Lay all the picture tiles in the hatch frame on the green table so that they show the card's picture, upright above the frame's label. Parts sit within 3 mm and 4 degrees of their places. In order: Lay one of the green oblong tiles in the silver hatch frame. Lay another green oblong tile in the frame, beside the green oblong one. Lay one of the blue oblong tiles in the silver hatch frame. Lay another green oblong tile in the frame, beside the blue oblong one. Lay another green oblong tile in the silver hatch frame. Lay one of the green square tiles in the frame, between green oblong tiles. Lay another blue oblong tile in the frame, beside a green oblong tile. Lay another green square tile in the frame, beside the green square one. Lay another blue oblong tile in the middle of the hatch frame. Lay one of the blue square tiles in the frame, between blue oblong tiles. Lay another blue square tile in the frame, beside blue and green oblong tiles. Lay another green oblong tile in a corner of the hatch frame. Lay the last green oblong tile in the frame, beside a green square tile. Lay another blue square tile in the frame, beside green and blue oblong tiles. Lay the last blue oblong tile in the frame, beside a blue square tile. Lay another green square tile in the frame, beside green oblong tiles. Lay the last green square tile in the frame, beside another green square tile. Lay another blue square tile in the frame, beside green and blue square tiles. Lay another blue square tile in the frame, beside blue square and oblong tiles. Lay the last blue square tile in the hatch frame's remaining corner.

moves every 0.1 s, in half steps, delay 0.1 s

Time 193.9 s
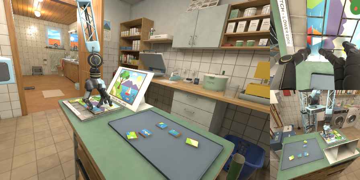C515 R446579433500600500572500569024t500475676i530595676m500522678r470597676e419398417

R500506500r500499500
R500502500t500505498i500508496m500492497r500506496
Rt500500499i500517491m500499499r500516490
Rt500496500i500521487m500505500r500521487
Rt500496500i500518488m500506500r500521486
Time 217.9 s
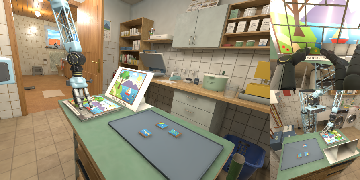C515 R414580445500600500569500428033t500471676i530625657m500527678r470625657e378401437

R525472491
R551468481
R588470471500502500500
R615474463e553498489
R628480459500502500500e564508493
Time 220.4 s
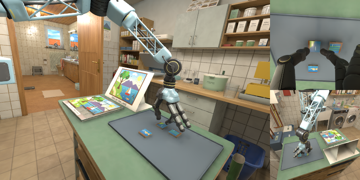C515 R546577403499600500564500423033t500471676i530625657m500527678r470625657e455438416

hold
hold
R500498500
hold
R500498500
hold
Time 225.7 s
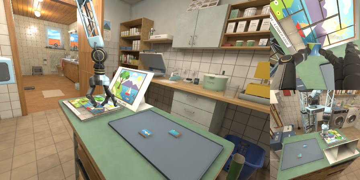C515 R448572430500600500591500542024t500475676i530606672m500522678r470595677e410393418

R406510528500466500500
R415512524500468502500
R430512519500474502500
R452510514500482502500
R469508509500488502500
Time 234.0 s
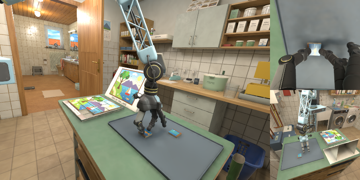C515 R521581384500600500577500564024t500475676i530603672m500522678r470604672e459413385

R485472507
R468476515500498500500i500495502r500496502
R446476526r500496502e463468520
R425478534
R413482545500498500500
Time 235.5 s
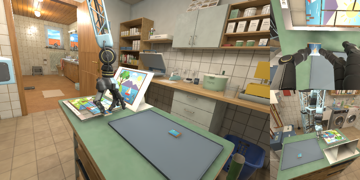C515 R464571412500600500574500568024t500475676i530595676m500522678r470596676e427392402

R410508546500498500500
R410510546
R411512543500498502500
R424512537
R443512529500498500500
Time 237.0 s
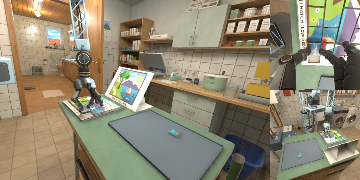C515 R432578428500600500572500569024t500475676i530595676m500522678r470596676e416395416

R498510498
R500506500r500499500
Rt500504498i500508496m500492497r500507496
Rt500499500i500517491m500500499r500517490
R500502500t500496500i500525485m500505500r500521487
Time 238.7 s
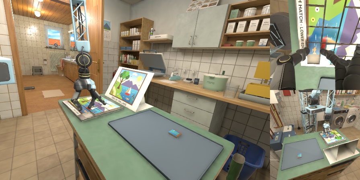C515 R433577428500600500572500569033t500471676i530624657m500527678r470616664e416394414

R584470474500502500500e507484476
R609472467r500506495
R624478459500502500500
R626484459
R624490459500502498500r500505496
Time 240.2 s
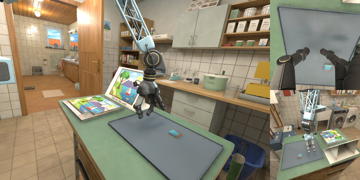C515 R527570398499600500575501566033t500471676i530624657m500527678r470623659e456413394

R622518460r500503497
R609522465500502498500e555572478
R592522470e545566482
R563518480e532548485
R538514488e520530490
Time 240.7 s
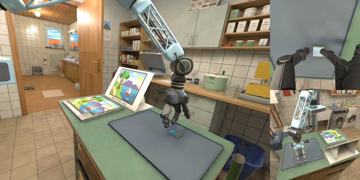C515 R556575389499600499577501564033t500471676i530624657m500527678r470622659e469431388

R515508495502502498500
R504502499
hold
hold
hold
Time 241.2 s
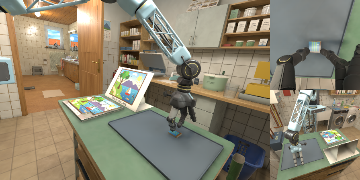C515 R559577388500600500577500563033t500471676i530624657m500527678r470622659e471433387

R500512502500498500500
R503524503
R502526502
R500518502
R498512500
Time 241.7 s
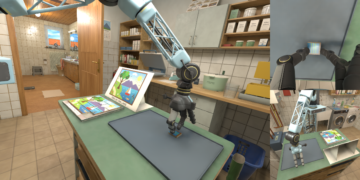C515 R560581388500600500577500564033t500471676i530624657m500527678r470622659e472436387

R500508500
hold
hold
Rt500501500m500499500r500502498
Rt500505500m500495500
Rt500508500m500492500
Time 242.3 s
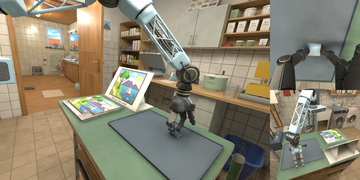C515 R560582388500600500577500564031t500471676i530624657m500526678r470622660e472437387

Rt500511500m500489500r500503497
Rt500502500i500499500m500496499r500503497
Rt500505498i500497503m500491497r500500499
Rt500507497i500493506m500488495r500496503
Ri500492506r500493505
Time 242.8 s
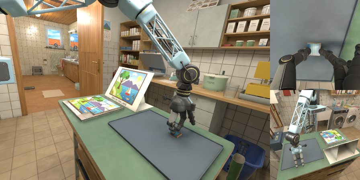C515 R560582388500600500577500564024t500475676i530622659m500522678r470617663e472437387

Ri500491507r500494505
Ri500492506r500496503
hold
hold
R498500498i500499500r500498501
R498492498
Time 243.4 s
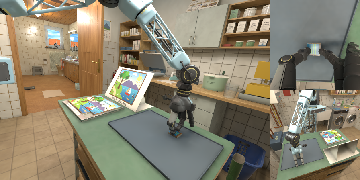C515 R560582388500600500577500564024t500475676i530608670m500522678r470610669e472437387

R498480500
R496472501r500497502
R484472503500506500500r500495503
R467476509500514500500
R440478517500522500500r500498501
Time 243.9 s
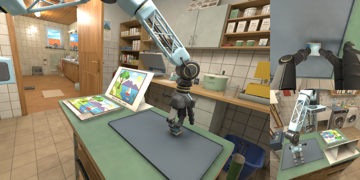C515 R557577388500600500579500562024t500475676i530602674m500522678r470605672e469430388

R419478521500530500500r500498501
R407482524498534500500
R403488525498534500500e444452545
R401492525498534502500e444456543
R401492525500536502500r500498501e445458538
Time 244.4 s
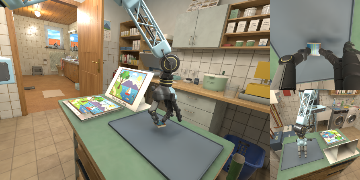C515 R534572394501600500593499537024t500475676i530601674m500522678r470602673e455416397

R401492525500536502500e446460536
R401496525498536502500
R401498525498534502500
R401498525500534502500
R401498525500536500500
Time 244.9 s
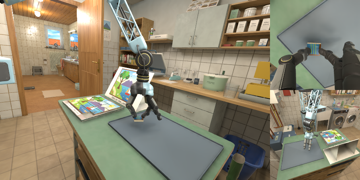C515 R508571401501600500600499504024t500475676i530601674m500522678r470601674e441405406

R401498525498536500500
R401500527498534502500
R401502525500534502500
R403504523500534502500
R401504523498534502500e445486530
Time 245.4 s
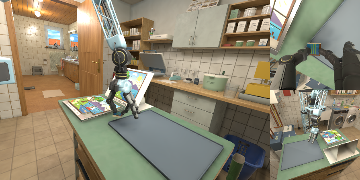C515 R481571407501600500595499470024t500475676i530601674m500522678r470601674e426398412

R401506527498536502500e445488530
R401506527500536500500e450486523
R403510523500534500500e455488520
R405512524500532502500e461492517
R419512521500528502500
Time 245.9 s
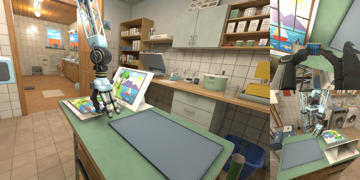C515 R454573414500600500580499440024t500475676i530601674m500522678r470601674e413395418

R438510515500524500500
R459510509500516500500
R475508505500508502500
hold
R498500500
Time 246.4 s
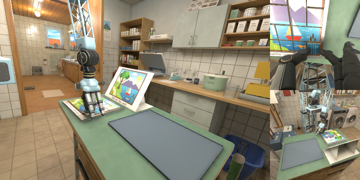C515 R441576417500600500570500428024t500475676i530601674m500522678r470601674e411395419

hold
hold
R502506500500502500500
R502514498
R502516500
R500514500
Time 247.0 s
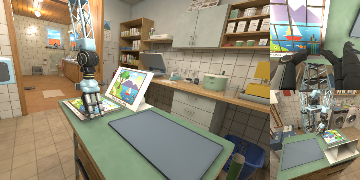C515 R442578417500600500569500428024t500475676i530601674m500522678r470601674e414397419

R500510500
R500506500i500509494m500489496r500499500
Rt500505498m500493497r500505497
Rt500500499i500517489m500500499r500514491
Rt500496500i500522483m500505500r500516490
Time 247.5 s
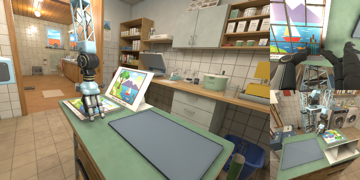C515 R442580417500600500569500428024t500475676i530604673m500522678r470601674e416398418

Ri500519485r500516489
Rt500496501i500512490m500505501r500513489
Rt500498500i500505496r500509492
Ri500503497m500501500
Rr500505496
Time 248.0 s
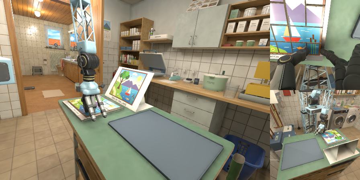C515 R442580417500600500569500428032t500471676i530624658m500527678r470620661e417398418

hold
hold
R500492500
R500480500t500498500m500502500
R504460499t500494500m500506500
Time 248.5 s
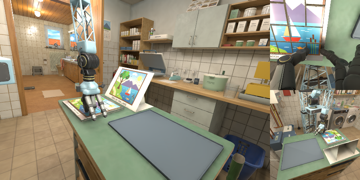C515 R442579417500600500569500428033t500471676i530625657m500527678r470625657e414396419

R510442498t500491500m500509500
R525420495t500489500m500511500
R542404493t500490500m500509500
R563404489
R581414485
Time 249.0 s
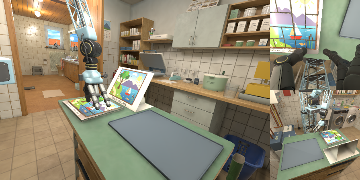C515 R448559416500600501569501428056t500460676i530625657m500539678r470625657e396385414

R599430483e495494495
R608446481
R606468482
R597484484
R571496487
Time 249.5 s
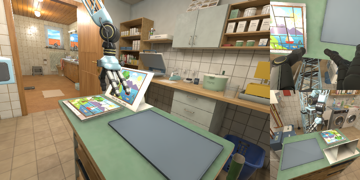C515 R475544412500600500569500428060t500457676i530625657m500540678r470625657e402386413

R543502493
R520504496
hold
hold
hold
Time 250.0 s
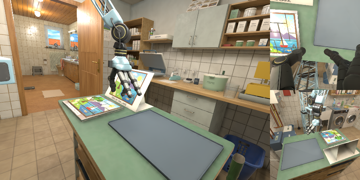C515 R483544410500600500569500428060t500457676i530625657m500540678r470625657e406388414

hold
hold
hold
hold
hold
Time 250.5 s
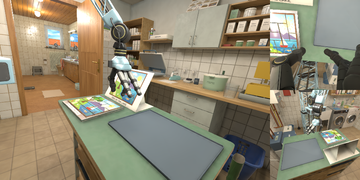C515 R483544410500600500569500428060t500457676i530625657m500540678r470625657e406388414

hold
hold
hold
hold
hold
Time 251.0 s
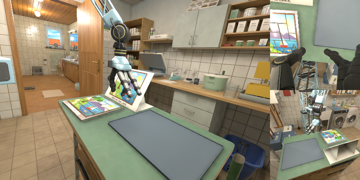C515 R483544410500600500569500428060t500457676i530625657m500540678r470625657e406388414

done
